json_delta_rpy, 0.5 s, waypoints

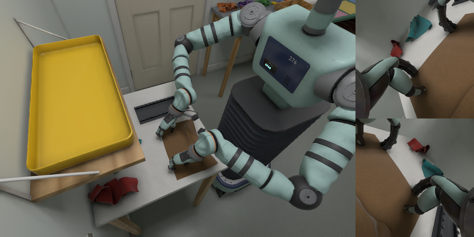R 529 -66 13, 0 0 -100, 98 18 0, 35, tips 13 15 105, 18 64 105, 3 63 105. L 537 94 14, 0 0 -100, -99 17 0, 36, tips 13 -15 104, 18 -64 105, 4 -63 105. Base. Camera 676 338 709, -26 -54 -80, -92 40 3

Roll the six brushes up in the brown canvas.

{"right": {"position": {"x": -0.2, "y": 0.0, "z": -4.6}, "thumb": {"thumb_x": 0.1, "thumb_y": -0.2, "thumb_z": 0.0}, "index": {"index_x": 0.0, "index_y": -0.4, "index_z": 0.0}, "middle": {"middle_x": 0.0, "middle_y": 0.2, "middle_z": 0.1}}, "left": {"position": {"x": 0.0, "y": -0.2, "z": -4.0}, "thumb": {"thumb_x": 0.1, "thumb_y": 0.2, "thumb_z": 0.0}, "index": {"index_x": 0.0, "index_y": 0.7, "index_z": 0.0}, "middle": {"middle_x": 0.0, "middle_y": 0.3, "middle_z": 0.0}}}
